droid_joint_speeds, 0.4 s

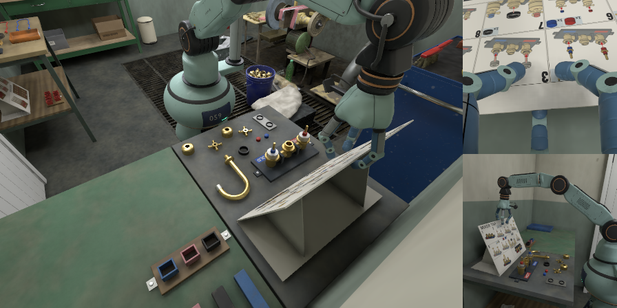R joints 2 45 47 -1 80 -54, 663 -27 264, 5 -2 -100, 62 79 2, 39, tips 0 -25 147, 23 13 146, -27 15 147. Torso joints 318. Base. Camera 792 -408 600, -57 39 -72, 57 82 0

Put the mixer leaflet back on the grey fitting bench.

[0.00, 0.14, -0.22, -0.01, 0.05, 0.00, 0.75, 0.000, 0.000, 0.000, 0.000, 0.000, 0.000, 0.008, -0.003, -0.001, 0.000, 0.000, 0.000, 0.000]
